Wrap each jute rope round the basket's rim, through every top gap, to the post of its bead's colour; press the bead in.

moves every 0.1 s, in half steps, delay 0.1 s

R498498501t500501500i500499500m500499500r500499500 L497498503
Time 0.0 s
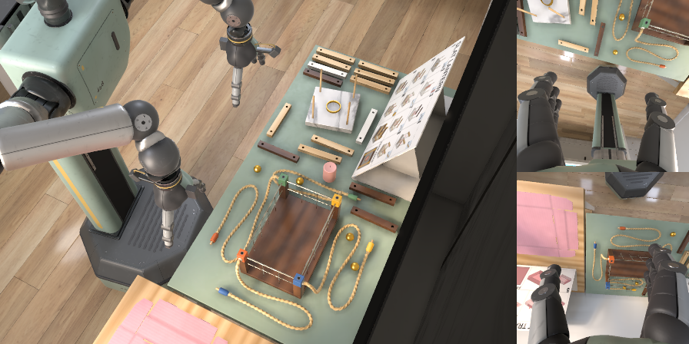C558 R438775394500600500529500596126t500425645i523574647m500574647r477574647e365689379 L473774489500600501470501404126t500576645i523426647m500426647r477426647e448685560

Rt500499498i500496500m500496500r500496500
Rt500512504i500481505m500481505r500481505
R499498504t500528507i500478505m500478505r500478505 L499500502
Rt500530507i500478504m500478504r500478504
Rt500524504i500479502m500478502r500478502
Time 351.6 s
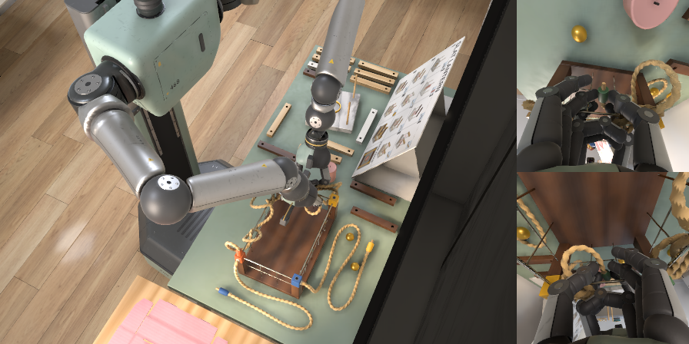C558 R509838437514592536410497543014t500484646i523520647m500516647r477479597e437737382 L513839446487593465594500466011t500516645i523476646m500487647r477522598e543736534

hold
Rt500499499
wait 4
R495474495 L499500504
R491450487 L500500506
R488440482 L503496511
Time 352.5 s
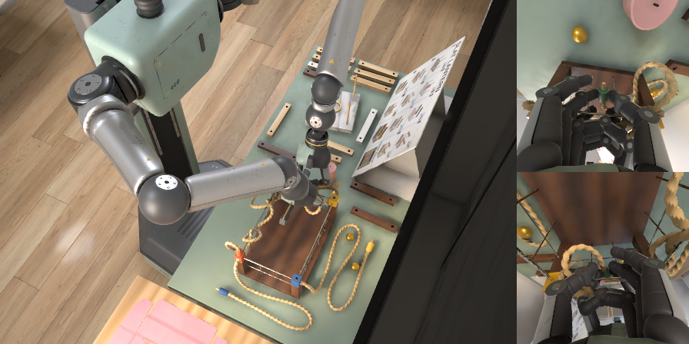C558 R509834435514592536410497543015t500483645i523520647m500516647r477479597e436736382 L513839446487593465594500466011t500516645i523476646m500487647r477522598e543736534

R487442478 L504492516
R483444472 L506484522
R474448468502500499500 L509474527505502497500
R450456463508500494500 L509444529518504497500
R425462463511498491500e399494460 L505414528532504496500e478420467
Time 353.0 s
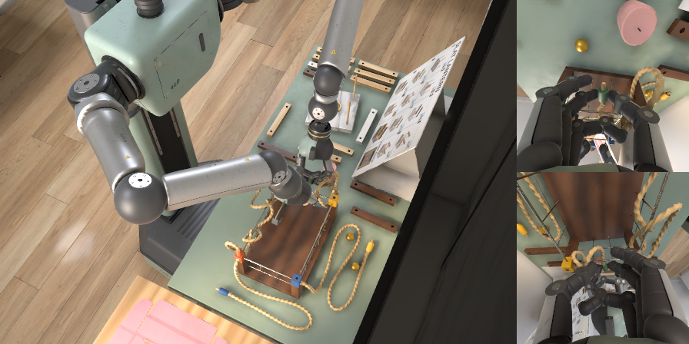C558 R504820428515591537410497543015t500483645i523520647m500516647r477479597e427728378 L515835452488594468594500465011t500516645i523476646m500487647r477522598e543734539

R411466463511496491500e392494464 L503408519541496503500e471418448
R410468465508494494500 L503418513546484515500
R411470469502492499500 L504432507550468530500
R414470474499490502500 L504444501553454542500
R415468477498490501500 L503452497556444546500e465498407
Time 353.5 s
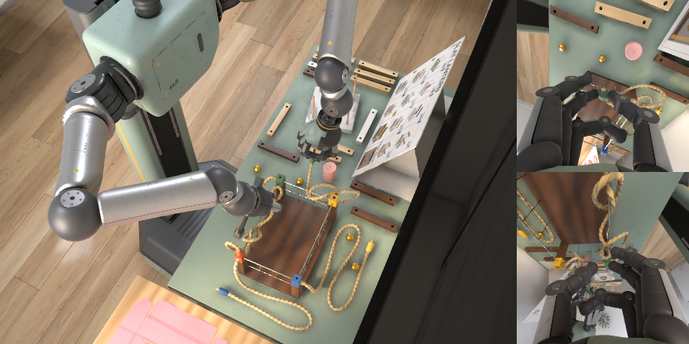C558 R480811418519588544408500539015t500483645i523520647m500516647r477479597e398726370 L516814456475597504595525485011t500516645i523476646m500487647r477522598e537718527

R417468477495490503500 L502460494555440548500e456496403
R427472480495490503500 L500462494553442548500e450504401
R442478486495492503500 L500464494549442547500e451512408
R459484491497494503500 L502466492549440547500e467524433
R474488495498496501500 L504468495551440549500e498538477
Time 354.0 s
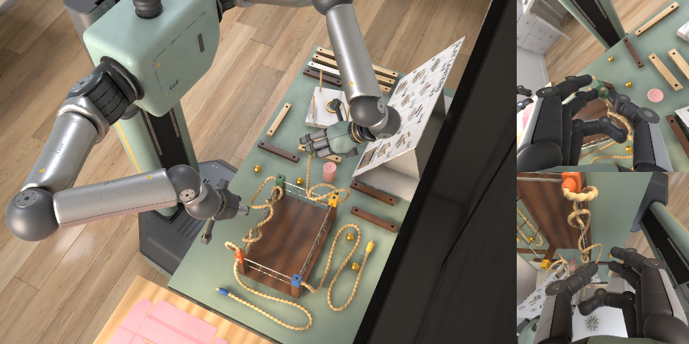C558 R461804413514590542405501531015t500483645i523520647m500516647r477479597e378726370 L516803454430569519566553553011t500516645i523476646m500487647r477522598e526718504

R485494500 L500472500554438552500e532556519
R495496503499498502500 L499474502554438552500e555568555
L499470504547446546500e557564574
L500460506539454538500e549552580
L499444512525472523500e536520574
